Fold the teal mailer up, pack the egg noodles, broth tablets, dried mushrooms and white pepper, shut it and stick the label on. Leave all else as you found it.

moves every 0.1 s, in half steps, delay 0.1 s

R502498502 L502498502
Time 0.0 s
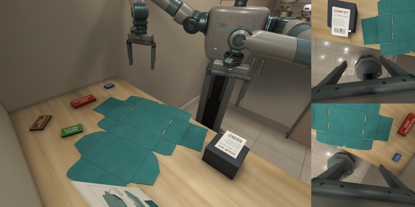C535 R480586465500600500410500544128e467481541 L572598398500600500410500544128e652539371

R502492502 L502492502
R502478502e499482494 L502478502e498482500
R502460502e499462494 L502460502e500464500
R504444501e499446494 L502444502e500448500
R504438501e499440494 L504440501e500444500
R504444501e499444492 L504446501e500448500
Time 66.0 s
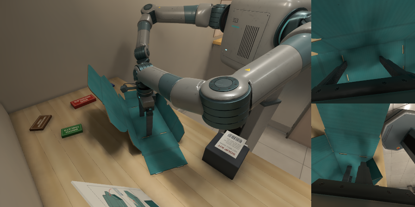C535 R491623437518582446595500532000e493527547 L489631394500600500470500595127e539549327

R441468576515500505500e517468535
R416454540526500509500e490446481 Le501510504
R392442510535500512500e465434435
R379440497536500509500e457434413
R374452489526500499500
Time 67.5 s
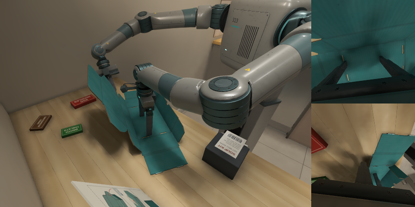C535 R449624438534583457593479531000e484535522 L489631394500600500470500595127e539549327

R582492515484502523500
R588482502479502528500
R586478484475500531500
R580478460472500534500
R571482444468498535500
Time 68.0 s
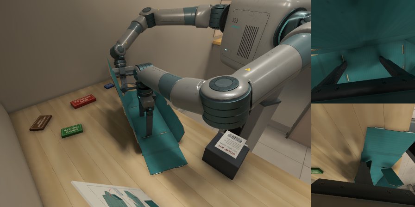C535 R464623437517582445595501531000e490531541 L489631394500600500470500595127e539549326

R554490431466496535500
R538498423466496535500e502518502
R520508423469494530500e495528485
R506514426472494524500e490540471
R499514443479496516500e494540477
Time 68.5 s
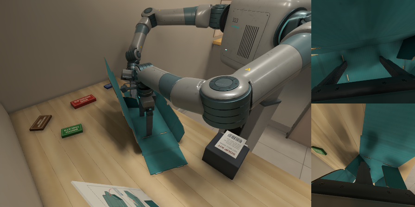C535 R471623424502571429591529531000e491533543 L489631394500600500470500595127e539549326

R498508466487498509500
hold
R501500494
hold
hold
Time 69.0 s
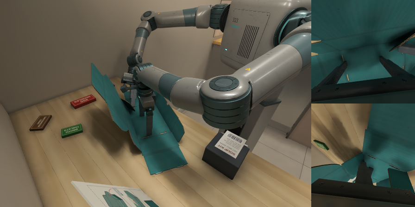C535 R470624420500567425589534530000e491537541 L489631394500600500470500595127e539549326

hold
R507492525511502492500
R508484553519504484500
R498482574526504477500
R487486580529504472500
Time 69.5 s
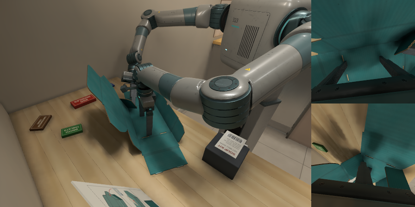C535 R470622426503572430592526531000e492533544 L489631394500600500470500595127e539549327

R472492577529502470500
R467486571529502470500 L506510499
R472452554520500478500 L504470497500500500500
R483416538512500488510e502450510 L502428498500496500495
R499390518507500495509 L505396495500488500500
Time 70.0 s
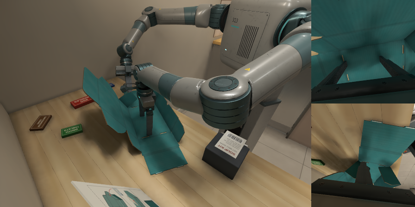C535 R464617439515580442595505532011e492528546 L488628394500600500470500595126e539548326

R518388507510500500538 L519388490500478500493
R546412485521500502500 L537412483500468500493
R569444467532500506540 L550436476500458500493
R588470451542500506540 L558454471500452500493
R592482448544502508532 L561462470502450500493
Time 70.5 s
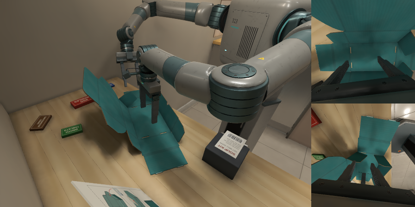C535 R473601436514588454595502532087e491512542 L494611391499600500450500587108e541539319

R572488462534502506500 L563464470500448498493
L564464472500448498493
R519496494 L564462474500448498493
L564462474500448500493
L564462474500448500493
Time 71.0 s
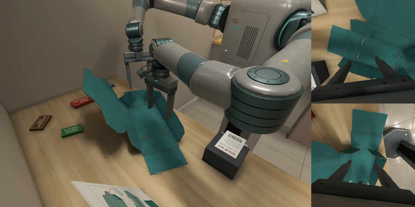C535 R481600432511594468595500531090e488503531 L506604385500600500423500564091e548537311

R505502493502498502509 L564466472502448500493
R515516462511498504500 L559480477508452499493
R525532430520500506516e469484371 L552496482514454497493
R532552410526500509500e466486331 L546510487518458497493
R531568409526500509500e472498322 L542516486520458496493
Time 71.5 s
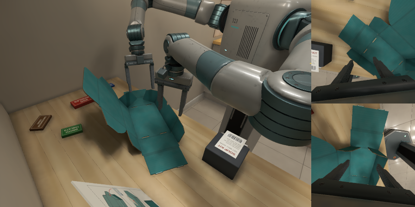C535 R484604424509596475595499532106e484501516 L517601381500600505407498536073e557537302

R526592434520500508500 L541518488522460498493
R516610464 L541516490522460498493
R508616488 L541516492522460498493
R504610499e488584470 L540514494522460498493
R502588502e491576485 L539516493522460498493
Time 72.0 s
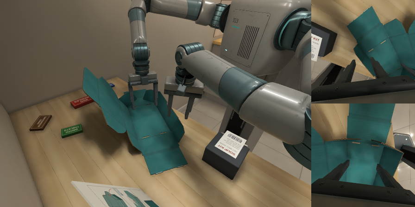C535 R487624415506599484595499531106e481510497 L525604378498598519400496509056e570543294

R504564499500500500500 L537516491522460498493
R502538500 L539516491522460500493
L539516491522460498493
L539516489522458498493
L532516488520460498493
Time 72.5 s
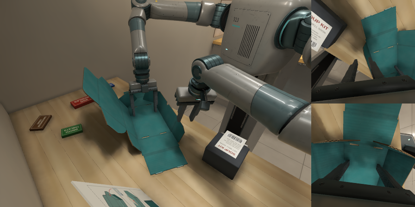C535 R487630415505599484595500531105e480516496 L532608377492594532402498481038e587547286

L523510494514472499493
L514506497508484500493
L504500501504494499493
L500500500502498500493
L500498500500500500493
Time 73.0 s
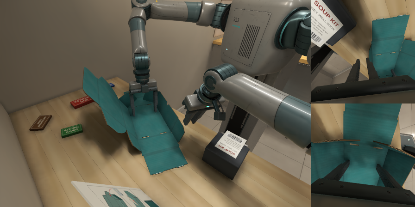C535 R487630415505599485595500531105e480516496 L535609376488592537405500468021e595549284

L500500500500500500493
L500498500500500500493
L500498500500500500494
L500498502500500500496
L500498502500500500497
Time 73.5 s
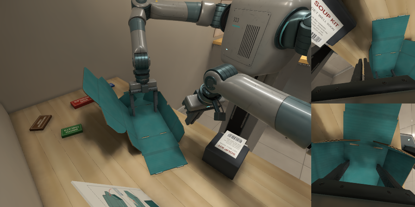C535 R487630415505599485595500531105e480516496 L535609375487592537405500468003e595549284

L496510501495500505500
L489532496485498515500
L482552493474496525500
L480564492469496532500e485542517
L478568490466496535500
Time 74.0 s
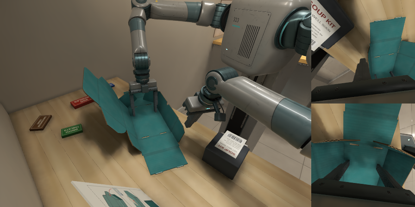C535 R487630415505599485595500531105e480516496 L533616374478594527406487468000e594553285

L476568490466496537500
L471558489473496530500
L465540486490500514500
L460520483508504499500
L460508483526506487500
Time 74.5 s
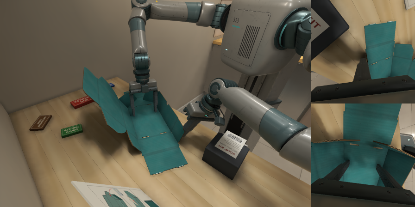C535 R487630415505599485595500531105e480516496 L528625373462591515410468470000e593560288

L460506483535506481500
L460506483543506480500
L458490494547506481500
L456480502547504481500e502478491
L448476516544502484500e482488501
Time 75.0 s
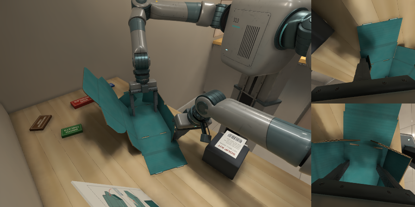C535 R487630415505599485595500531105e480516496 L521626371476588540406489469000e597555285

L441476532534500487500
L440480550523500492500
L446484569
L462492580
L483502583
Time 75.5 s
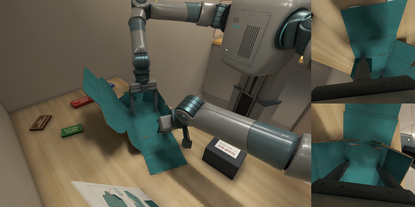C535 R487630415505599485595500531105e480516496 L510622380482582554405500469000e587557289

L499506569
L505506546
hold
hold
hold
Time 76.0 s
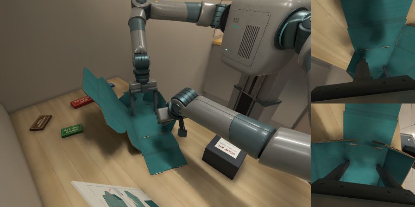C535 R487630415505599485595500531105e480516496 L510623389482582554405500468000e582559292

hold
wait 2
L498500502
L496502503
hold
hold
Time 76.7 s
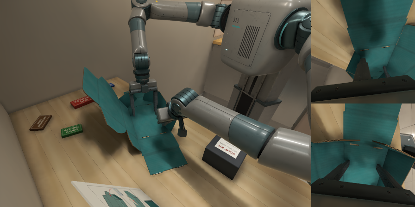C535 R487630415505599485595500531105e480516496 L510623389482582554405500468000e582560292

hold
L500494459
L503490420
L518486391498500498500
L526482389495500497500e565458459
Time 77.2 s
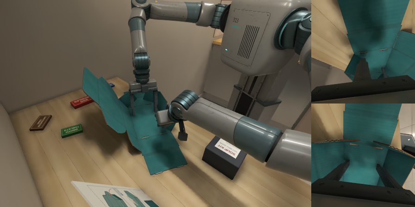C535 R487630415505599485595500531105e480516496 L510622380482582554405500468000e587557289

L495470401485500495500
L453456413474500493500
L416444424467500488500
L399442428465500486500
L391454429477500488500
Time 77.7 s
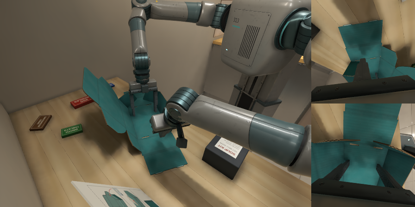C535 R487630415505599485595500531105e480516496 L503615362487590541405500468000e582547288

L387470430494500491500
L385490430511498494500
L384504435522498498500
L395524451524498499500
L412542474522498500500
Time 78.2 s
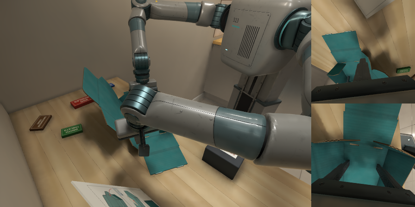C535 R487630415505599485595500531105e480516496 L480612349491589546405507469000e568547296

L441570509
L471588538
L513572544503498506500e507538507
L550540537503498507500
L573504531504498511500
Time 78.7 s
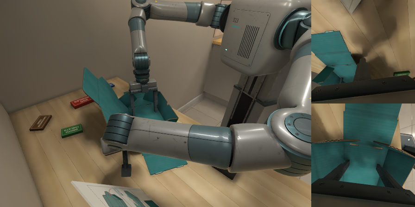C535 R487630415505599485595500531105e480516496 L476625353490585551405508468000e565555301

L582484537505500513500
L574478555506500519500
L558476570506500523500
L536480583506502531500
L517486588506502540500
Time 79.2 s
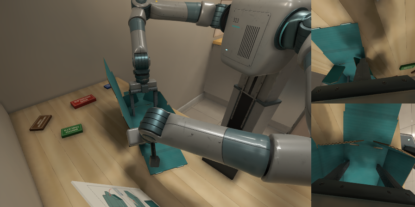C535 R487630415505599485595500531105e480516496 L489621363478581554405496468000e580556292

L496496586507504546500
L481504581507506546500
L466512570508506541500
L458516559509506535500
L465514539506504523500
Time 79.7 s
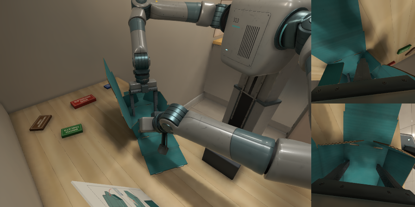C535 R487630415505599485595500531105e480516496 L485622378458570558409470470000e584564293

hold
hold
hold
hold
hold
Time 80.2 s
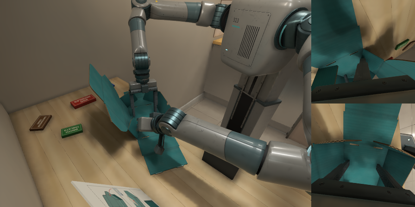C535 R487630415505599485595500531105e480516496 L482623380455567559411466470000e583566295

L519492482498498488500
L537484460496496476500
L543480439493496465500
L537486428494496460500
L525492420494496458500
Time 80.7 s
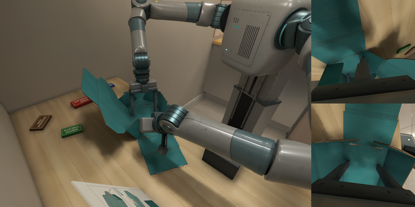C535 R487630415505599485595500531105e480516496 L488621373464574556407478469000e585561292

R504512501 L517490417496498460500e480458494
R504474501 L517466419498500470500e491452487
R504430499 L520442425497502482511
R504384499 L526442444493514495500
R506358501498498500500 L530456464486528503521
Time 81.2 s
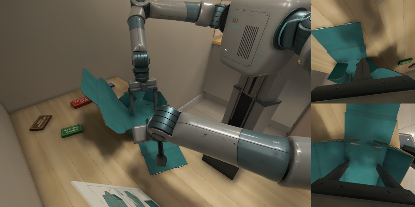C535 R486623414506599484595500531106e480511498 L491615357478581555405495470011e585552288

R505370513500492502500e514422530 L530478484483538507500
R497394525502484502504e514436530 L525494491481544508511
R486432543505472503500 L519502494481546508500
R481460559507462505505 L519504494479546508510
R479478571509454506500 L520504496479546508500
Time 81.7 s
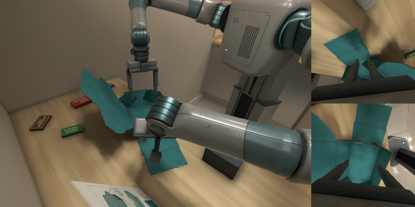C535 R485604420505599487590501543113e483499505 L496613354488586550401488498042e582549288

R480486575509452506503 L522502496479546508510
R478488577512452508500 L524502496479546508500
R478490575512452508500 L524504496481546508511
R477492574512450508500 L521504494481546508500
R477494572510450508505e509494535 L519502494481546508510
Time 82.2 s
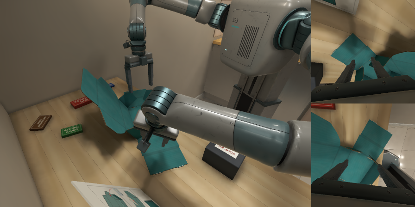C535 R481601434503600495572501570116e485498515 L500614353497592540406484531063e579547290

R478500567509450506500 L519502494480546510500
R481504563507450507500 L521502494480544510511
R484510556505450505500 L521502494480544510500
R485514550503450504500 L519502492479546508510
R488520543500450502500 L519502492479546508500
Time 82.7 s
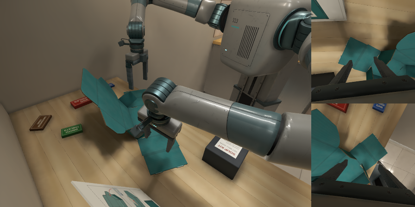C535 R477602446500600500544500590121e486498523 L503614352501596527421484559094e576545291

R489526537500450500503 L519504492481546508511
R490530534500450500500e500524522 L519504492481546508500
R492530532498450500500e502520520 L517502493481546508510
R492532532498450500500 L517500493480546510500
R490532532498450502500 L517502493480544510511
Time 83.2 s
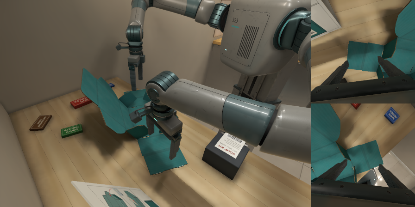C535 R474608452501600499511501599124e487502528 L506615350502599514445490583115e574543291

R490530532498450502500 L517500493480544510500e492484501
R492530532498450502500 L517500493481542508500
R492530532498450500500e503538528 L513500495487532505500
R494530532500452500500e504548530
R494522523500466500500e502544522
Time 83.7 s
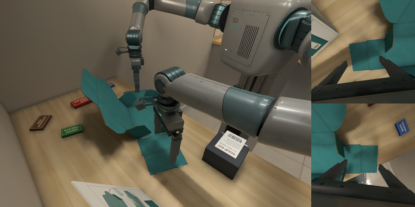C535 R472614459501600498477502597124e488508534 L509616349499600503467497594126e573540291

R496512513500480500500
L502498500
hold
hold
hold
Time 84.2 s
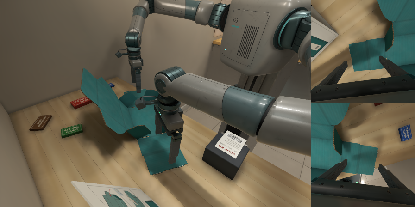C535 R472616460501600498469502595124e488511536 L509616349500600502468498595126e573540291

hold
hold
R504498501
R505498503 L504496501
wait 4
R502530502 L502532502
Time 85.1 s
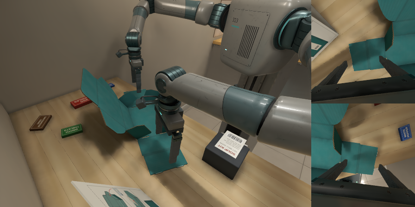C535 R472616460501600498469502595124e488511537 L509616349500600502468498595126e573540291

R502562502 L502562502
R503582504 L503584504
R500580502 L500580502
R500562502 L502564502
R502546502500500502492e493526485 L502546502498500502492
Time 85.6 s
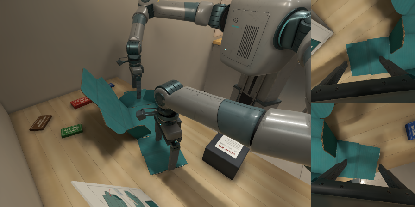C535 R472629461501600498469502595124e487519534 L509629349500600502468498595126e573547293

R504528497e492512481 L503528506
R505516495500500502492e494508481 L500516508498500500492
Le487506509
Re495510487
R507514493502500500492
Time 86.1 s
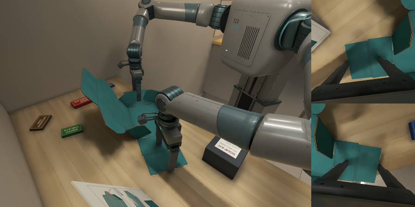C535 R472631461500600498469502595115e487519533 L509631349499600502468498595115e573548293

L500512510500500500492
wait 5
R507518495 L500514510
R505518495504500499500 L500516510498500498500
R505514495511500502500 L500512508489500496500
R505510495522500506500e482508446 L500508508480500492500
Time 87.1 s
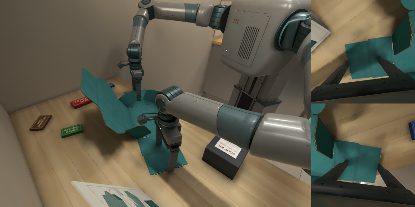C535 R472631461500600498469502595115e486520533 L509631349499600502468498595115e573548293

R505504495530500510500 L500502508470500490500
R505500495537500511500 L500498510465500488500
R507498493539500511500 L498496511465500486500
R506498491539500511500 L498496513465500486500
R508498488539500511500 L499496515465500486500
